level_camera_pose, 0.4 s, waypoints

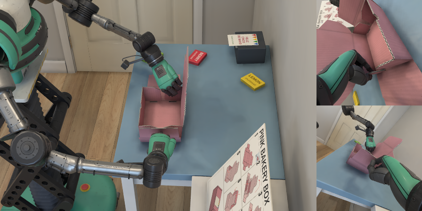R -52 1146 1043, 7 88 47, 13 -48 87, 0, tips 31 82 88, 15 105 124, 5 40 63, -10 37 59, -21 38 55. L 2 1186 1357, 46 87 17, -23 -7 97, 0, tips 6 -34 124, 18 -42 121, 6 -45 62, -10 -43 56, -22 -41 51. Base. Camera 2080, -3 67 74, 100 5 0
R487786511507588547513452587000t500500500i500500500m500500500r500500500l500500500 L501797589546587517477493597000t500500500i500500500m500500500r500500500l500500500 B500500500

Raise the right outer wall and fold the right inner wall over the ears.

R487787511507588547513452587000i501502499r499500500l501500500 L500799589545588517478492597000t511467486i505519489
